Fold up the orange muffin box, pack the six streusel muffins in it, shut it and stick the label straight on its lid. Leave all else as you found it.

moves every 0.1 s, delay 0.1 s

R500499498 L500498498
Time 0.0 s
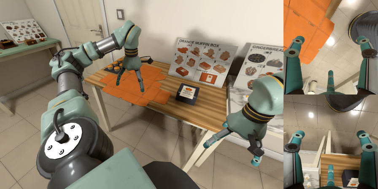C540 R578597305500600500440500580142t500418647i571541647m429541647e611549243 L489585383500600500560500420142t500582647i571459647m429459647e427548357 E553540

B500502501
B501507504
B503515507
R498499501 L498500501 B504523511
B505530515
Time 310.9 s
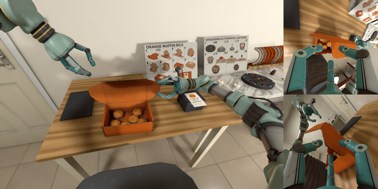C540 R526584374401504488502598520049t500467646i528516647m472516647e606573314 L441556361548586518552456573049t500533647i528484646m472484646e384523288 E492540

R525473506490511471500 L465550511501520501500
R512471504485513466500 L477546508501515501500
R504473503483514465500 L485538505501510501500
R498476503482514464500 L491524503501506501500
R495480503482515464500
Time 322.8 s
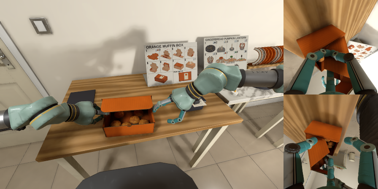C540 R526594341445583512477499403081t500452647i542524646m458524647e621535302 L456600342540570559448464577001t500504646i506496645m489492648e369554278 E492540

R521468516497463491500
R513466518497460491500
R502465519497459491500
R482466521497459490500
R463467522497459490500
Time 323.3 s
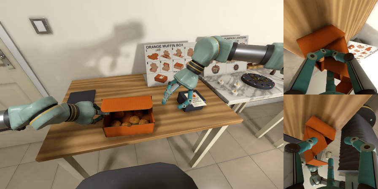C540 R532582347457589484524494403081t500452647i542524646m458524647e612527308 L456600342539570559448464577001t500504646i506496645m489492648e369554278 E492540

R448476516498465492500
R442487507498472494500
R451501496499483496500
R465510489
R481514486
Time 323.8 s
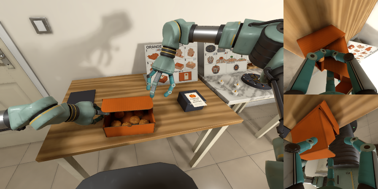C540 R513576350476591467560487421081t500452647i542524646m458524647e581519323 L456600342540570559448464577001t500504646i506496645m489492648e370553277 E492540

R493513485
R499509488
R501505493
hold
hold
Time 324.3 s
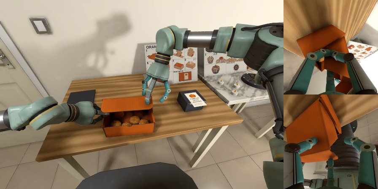C540 R511580347477592467560487421081t500452647i542524646m458524647e581520324 L456600342540570559448464577001t500504646i506496645m489492648e369553277 E492540

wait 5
R501500499
hold
hold
R501499499 L504500497499502500500t500488493i485509490m518512487
Rm501500500 L506500495499503500500t500506499i501499498m503503495
L507500495t500529502i524486502m481491499
L505500495499502498500t500539501i530482502m471484499
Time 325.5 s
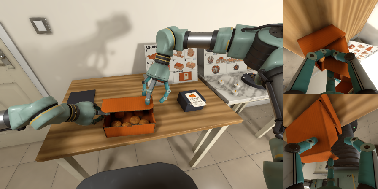C540 R511581347476591467560487421081t500452647i542524646m458525647e582521324 L457600341540570558449464578004t500508645i507497644m488493646e370553277 E492540

L503499494i535479501m470483500
L501499492499501496500t500519499i520488500m482490500
L501501486497500495500i518489500m493496500
Rm501499500 L502500483494500492500i508494500
L501497480492501490500i501499500
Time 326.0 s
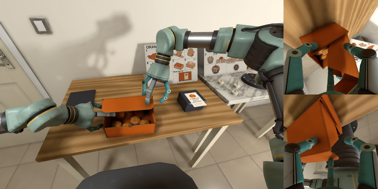C540 R511581347476591467560487421080t500452647i542524646m458524647e582521324 L458600337545570556448469580082t500548647i544475646m458476647e368555275 E492540

L498495479490501490500
L491494481486502492500
R501500498501500500500e499497499 L484492484482502495500e491484484
R504505491507501501500 L480489490482502498500e493480488
R507511482513503501500 L479486494483502501500
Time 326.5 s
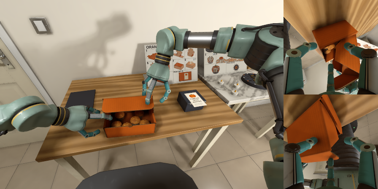C540 R511581346476592469560489421080t500452647i542524646m459524647e582520323 L454599331553574541448490585081t500548647i542476646m458476647e364552268 E492540

R507516477518503502500 L480485496485502503500
R506518477519502503500 L480484499487502505500
R503516483517503503500 L476482511490505507500
R501514488514505502500t500502500m501501500 L472481526494508510500
R499512493512508501500 L468479545496513513500
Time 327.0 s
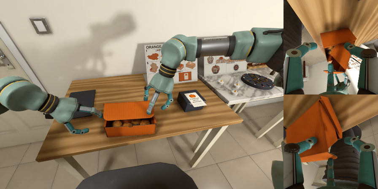C540 R513587341473596491557509418081t500451647i542524646m458524647e593520319 L445593333549583526452500588081t500548647i542476646m459476647e365545269 E492540

R499511495511509501500 L471479558498516516500
R499508497508507501500t500502500 L488481568498517517500
L509486572499516516500
R501501499 L530492573499515515500
Rm500498500 L543497571500514514500
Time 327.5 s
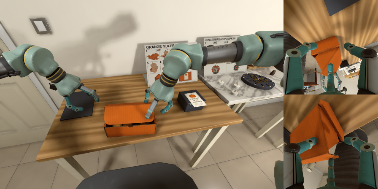C540 R512590340471596503550518415080t500452647i542524646m459525647e595519317 L441588357536592515472496596081t500548647i542476646m459476647e381536290 E492540

L555502563500512513500
Rm500498500 L564505553501511511500
L573510538501508509500
Rm500497500 L578514527501506507500
L581520518501505506500
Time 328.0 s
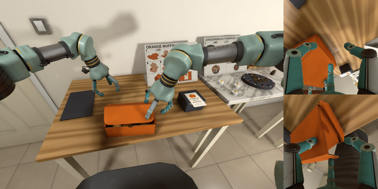C540 R512590339471596504550518415081t500452647i542524646m458525647e595519317 L464590377524597509486494599081t500548647i542476646m459476647e413533310 E492540

L578525512501504505500
L562535506
L542542500501502502500
Rm502499500 L521544496
Rt500502500 L509538493
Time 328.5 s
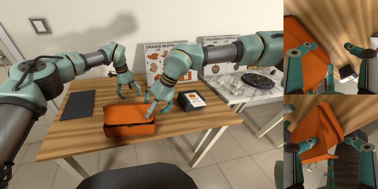C540 R512590339471596503550518415081t500452647i542524646m457523647e595519317 L486604380520598509491493599081t500548647i542476646m459476647e433541317 E492540

L502529492
L501520492
Rm502499500 L500512494
Rm503499500
L499501498
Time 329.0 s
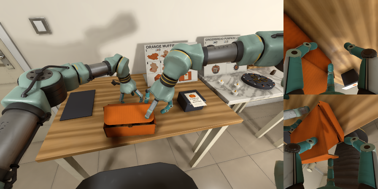C540 R512590339471596503550518415080t500452647i542524646m458524647e595519317 L488612378520598509491492599081t500548647i542476646m459476647e432546317 E492540

hold
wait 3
R501503495503504500500m503499500 L504499497500502500500
R503505492507508501500 L509499495500504500500
R503508491509510502500m503499500 L509499495
R502509494511510502500
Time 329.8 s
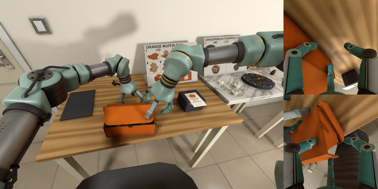C540 R513591338471595508546521414080t500452647i542524646m458524647e597519316 L489613378520598509493493599081t500548647i542476646m459476647e434546317 E492540

R499512497513511503500 Li499500500
R497515499515513504500m502499500
R495515501515514505500
R495515502514515506500m501499500
R495513503512514507500m500498500
